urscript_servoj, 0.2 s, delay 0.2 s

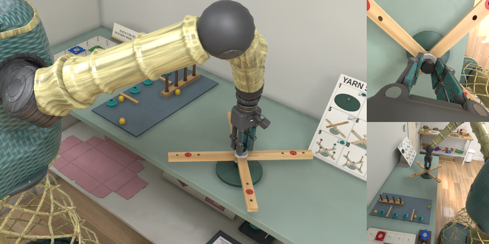R joints 136 44 14 114 -69 -44 -45, 650 -385 118, 0 0 -100, -100 10 0, 29. Torso joints 688. Base. Camera -237 -1224 1109, 49 63 -60, 80 -60 2
servoj([2.3717, 0.7669, 0.2444, 1.9860, -1.2049, -0.7682, -0.7905])
rq_move(188)
set_torso([0.688])
set_base([0.000, 0.000, 0.0000])

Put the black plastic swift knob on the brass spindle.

servoj([2.4037, 0.6298, 0.1214, 1.9861, -1.0379, -0.6422, 0.0050])
rq_move(255)
set_base([0.000, 0.000, 0.0001])
